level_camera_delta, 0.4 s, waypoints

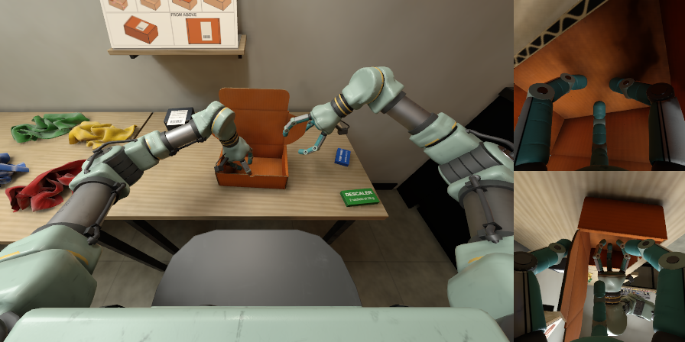R 133 375 454, -60 79 11, -42 -20 -89, 74, tips 0 -46 147, 39 22 146, -38 22 147. L -45 498 436, 26 96 10, -97 25 7, 35, tips 0 23 144, 23 -13 147, -23 -13 147. Base. Head 0 50. Camera 519, 0 77 64, 100 0 0

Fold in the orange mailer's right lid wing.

R446508472511519485499t500502499i500500500m500500499 L498518498498500499521t500531507i500499500m500500500 B500500500
